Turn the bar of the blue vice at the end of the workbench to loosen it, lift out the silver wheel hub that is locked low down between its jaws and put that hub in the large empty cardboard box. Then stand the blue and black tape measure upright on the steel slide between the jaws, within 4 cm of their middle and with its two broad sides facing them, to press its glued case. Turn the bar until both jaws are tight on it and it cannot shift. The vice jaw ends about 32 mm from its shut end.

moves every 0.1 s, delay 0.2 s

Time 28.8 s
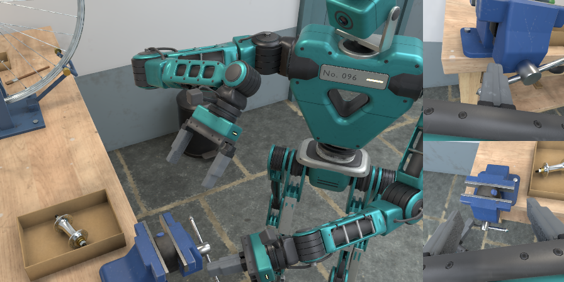C540 R485652405450571450429500571094e460634479 L495701381404524489489500599000e612693422

L501511501
L500511501
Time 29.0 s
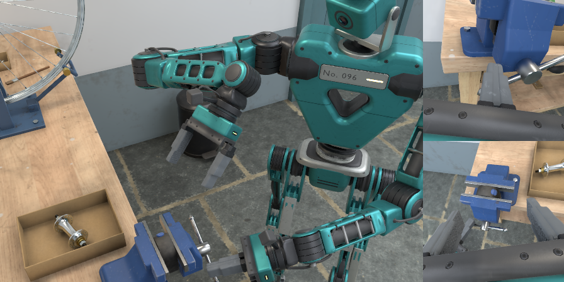C540 R485652405450571450429500571094e460634479 L494702381403524489489500599000e612694422

L500512502
L500513502
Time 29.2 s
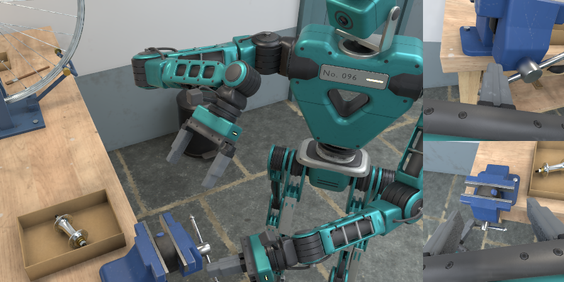C540 R485651405450571450429500571094e460634479 L494702382403523489489500599000e612694423

L500514503
L500515504
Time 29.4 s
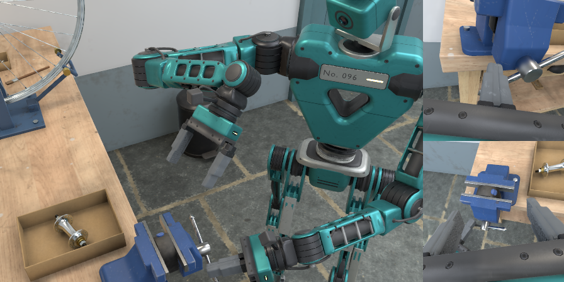C540 R485651405450571450429500571094e460634479 L494702382403523489488500599000e612694423

L499517505
L499518506
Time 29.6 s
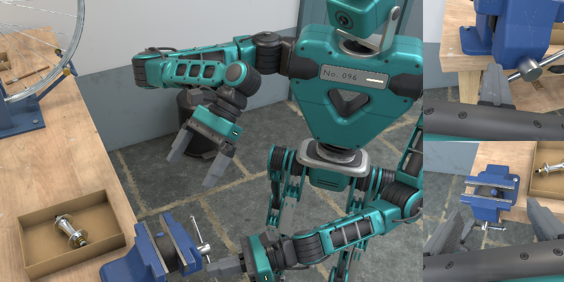C540 R485651405450571450429500571094e460634479 L494703382403522488488500599000e612694423

L498519507
L499501499500500500500
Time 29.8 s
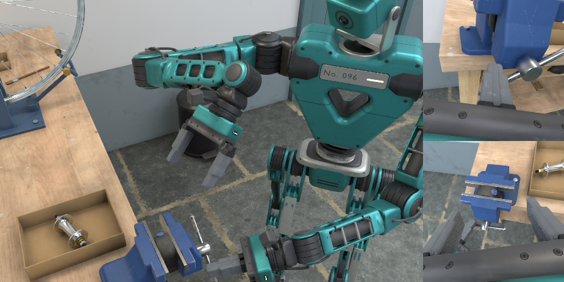C540 R485651405450571450429500571094e460634479 L494703382403521488488500599000e612694424

hold
hold
